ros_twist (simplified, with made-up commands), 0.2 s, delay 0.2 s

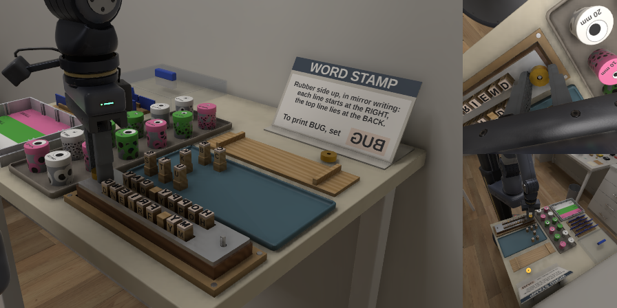R 328 -100 44, -1 0 -100, 64 77 0, 24. Base. Camera -165 -457 333, 86 30 -41, 34 -94 1

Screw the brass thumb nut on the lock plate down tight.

twist: {linear: {x: 0.000, y: 0.001, z: -0.002}, angular: {x: -0.04, y: 0.01, z: -2.22}}
gripper: {position: 0.013}
cmd_vel: {linear: {x: 0.000, y: 0.000}, angular: {z: 0.00}}
